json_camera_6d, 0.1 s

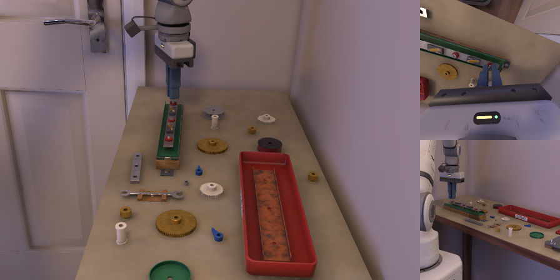R -81 -105 995, -5 88 47, -42 -44 79, 7. Base. Camera 444, 5 -88 -47
{"arm": {"position": [-0.081, -0.105, 0.995], "rotation": [-0.906, 0.160, -0.392, -0.421, -0.442, 0.792], "gripper": 0.007}, "base": [0.000, 0.000, 0.000]}

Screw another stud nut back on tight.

{"arm": {"position": [-0.081, -0.103, 0.997], "rotation": [-0.899, 0.167, -0.406, -0.436, -0.439, 0.785], "gripper": 0.000}, "base": [0.000, 0.000, 0.000]}
